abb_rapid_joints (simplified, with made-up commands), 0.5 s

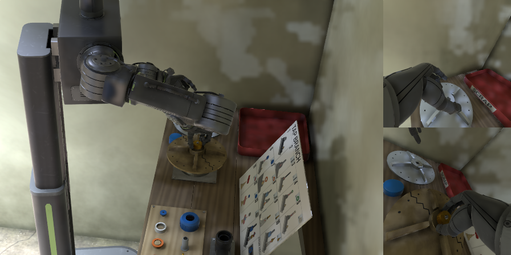R joints 80 19 -127 117 17 -60 101, 381 14 105, 0 0 -100, 86 51 0, 29, tips 13 15 105, 20 55 106, 5 58 105, -8 34 53, -18 33 48. L joints -31 24 -11 132 -33 -57 122, 389 252 148, 71 -29 -65, -38 -92 0, 42, tips 13 -2 105, 13 -77 105, 5 -36 62, -8 -34 55, -18 -33 50. Torso joints 899. Base. Camera 93 -1470 1279, 14 79 -59, 99 -13 6
T_ROB_R: MoveAbsJ [79.6,18.6,-126.9,116.6,16.8,-60.3,101.1], v10, fine, tool0;
T_ROB_R: g_MoveTo 29.0;
T_ROB_R: Set_thumb [13.1,14.9,104.6];
T_ROB_R: Set_index [20.3,55.3,106.0];
T_ROB_R: Set_middle [5.2,57.8,105.3];
T_ROB_R: Set_ring [-8.5,33.7,53.5];
T_ROB_R: Set_little [-17.9,32.6,48.4];
T_ROB_L: MoveAbsJ [-31.1,24.5,-11.4,132.2,-33.2,-57.3,122.0], v10, fine, tool0;
T_ROB_L: g_MoveTo 42.3;
T_ROB_L: Set_thumb [12.8,-1.8,104.8];
T_ROB_L: Set_index [12.9,-76.9,105.1];
T_ROB_L: Set_middle [5.0,-36.4,62.2];
T_ROB_L: Set_ring [-7.9,-33.6,55.2];
T_ROB_L: Set_little [-17.5,-33.2,50.2];
Set_torso [899.0];
Set_base [0.0,0.0,0.0];

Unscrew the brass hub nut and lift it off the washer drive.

T_ROB_R: MoveAbsJ [82.9,17.8,-130.6,116.6,15.7,-55.2,100.7], v30, fine, tool0;
T_ROB_R: g_MoveTo 7.7;
T_ROB_R: Set_thumb [13.8,30.3,101.5];
T_ROB_R: Set_index [18.5,46.0,103.1];
T_ROB_R: Set_middle [5.1,51.2,102.7];
T_ROB_R: Set_ring [-8.7,34.0,53.5];
T_ROB_R: Set_little [-17.1,32.8,48.3];
T_ROB_L: MoveAbsJ [-31.2,24.3,-11.5,132.1,-33.5,-57.3,122.0], v10, fine, tool0;
T_ROB_L: g_MoveTo 42.4;
T_ROB_L: Set_thumb [12.8,-1.9,104.8];
T_ROB_L: Set_index [12.9,-76.7,105.1];
T_ROB_L: Set_middle [5.0,-37.2,61.6];
T_ROB_L: Set_ring [-8.0,-33.7,55.1];
T_ROB_L: Set_little [-17.3,-33.2,50.3];
Set_base [-0.1,-0.1,0.0];
